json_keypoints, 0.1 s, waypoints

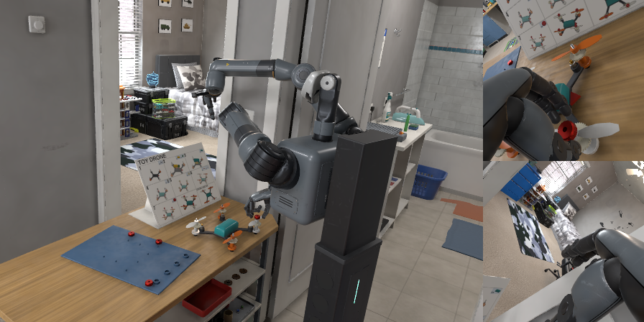R 685 -26 470, 24 -36 -90, 86 -36 37, 96, tips 17 -13 122, 29 106 123, 6 107 125, -18 107 121. L 357 -58 89, 2 0 -100, -76 -65 -1, 33, tips 17 -22 123, 26 -71 124, 6 -72 124, -13 -40 66. Base. Camera -689 1024 828, 70 -64 -32, -65 -75 8
{"right": {"points": [656.4, 16.3, 578.5, 635.4, -5.8, 448.8, 735.1, -47.1, 491.5], "thumb": [16.9, -12.7, 121.9], "index": [29.1, 106.0, 123.5], "middle": [5.6, 107.0, 124.6], "ring": [-18.0, 106.8, 121.1]}, "left": {"points": [354.3, -57.5, 209.1, 336.3, -75.0, 88.8, 376.7, -40.6, 89.4], "thumb": [17.0, -21.8, 123.4], "index": [25.7, -71.0, 124.3], "middle": [5.6, -71.6, 124.1], "ring": [-13.1, -39.8, 65.8]}, "base": [0.0, 0.0, 0.000]}

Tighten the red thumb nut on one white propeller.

{"right": {"points": [657.2, 16.9, 577.9, 635.7, -6.4, 448.4, 736.0, -46.3, 490.9], "thumb": [16.8, -12.7, 121.9], "index": [29.1, 105.9, 123.5]}, "left": {"points": [355.1, -57.3, 208.9, 347.1, -81.8, 88.8, 368.2, -33.3, 89.1], "thumb": [16.9, -21.7, 123.2], "index": [26.1, -71.1, 124.3], "middle": [5.6, -70.8, 124.2], "ring": [-13.3, -39.9, 65.4]}}
